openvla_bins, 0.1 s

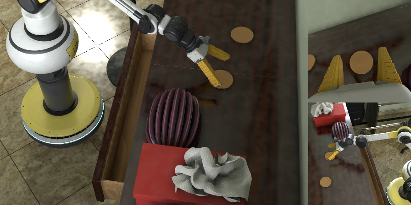R 266 -116 1764, 72 57 39, -30 77 -56, 111. Camera 2367, -1 -59 -81

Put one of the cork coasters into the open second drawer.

128 131 132 128 128 128 255
